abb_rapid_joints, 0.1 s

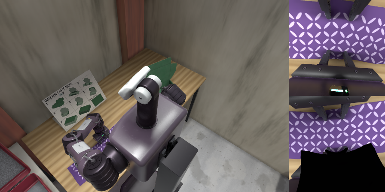R joints 25 23 -82 90 -28 -65 108, 336 -6 797, 30 0 -96, 1 -100 0, 44. L joints 60 -1 -110 50 -57 -11 -37, 446 -5 794, -1 0 -100, 0 100 0, 43. Torso joints 887. Base. Camera -177 302 2073, 40 -50 -77, -77 -64 1
T_ROB_R: MoveAbsJ [25.4,22.8,-82.2,89.6,-27.6,-65.4,107.8], vmax, fine, tool0;
T_ROB_R: g_MoveTo 43.7;
T_ROB_L: MoveAbsJ [60.2,-0.9,-109.7,50.3,-57.3,-11.1,-36.7], vmax, fine, tool0;
T_ROB_L: g_MoveTo 43.4;
Set_torso [886.7];
Set_base [0.0,0.0,0.0];

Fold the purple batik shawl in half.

T_ROB_R: MoveAbsJ [25.5,22.8,-82.4,89.3,-27.4,-65.1,107.7], vmax, fine, tool0;
T_ROB_R: g_MoveTo 40.7;
T_ROB_L: MoveAbsJ [60.0,-1.1,-109.9,49.8,-57.1,-10.9,-37.0], vmax, fine, tool0;
T_ROB_L: g_MoveTo 40.4;
Set_base [0.1,0.0,0.0];
